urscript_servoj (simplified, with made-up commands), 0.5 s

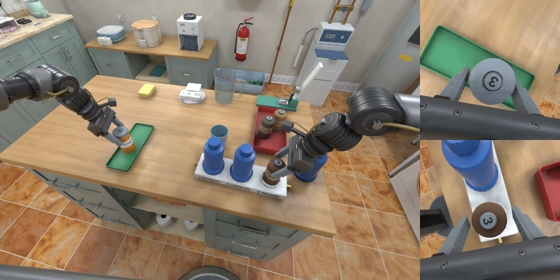R joints 91 46 -101 119 -56 -2 85, 478 -187 131, 11 41 -91, 97 -26 0, 72. L joints 94 48 -120 68 -52 34 35, 595 407 87, 5 -42 -90, -99 -12 1, 68. Torso joints 843. Base. Head 5 49. Camera 128 7 636, 65 6 -75, 9 -100 0
right: servoj([1.5901, 0.8113, -1.7557, 2.0769, -0.9796, -0.0430, 1.4915])
right: rq_move(87)
left: servoj([1.6460, 0.8300, -2.0873, 1.1852, -0.9089, 0.5948, 0.6143])
left: rq_move(98)
set_torso([0.843])
set_base([0.000, 0.000, 0.0000])
set_head([0.0861, 0.8535])

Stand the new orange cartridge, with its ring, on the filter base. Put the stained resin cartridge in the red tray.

right: servoj([1.5058, 0.8068, -1.7719, 2.0394, -0.9293, -0.1049, 1.4209])
right: rq_move(152)
left: servoj([1.5897, 0.8152, -2.0815, 1.1479, -0.8731, 0.5923, 0.6026])
left: rq_move(154)
set_base([0.000, 0.000, 0.0003])
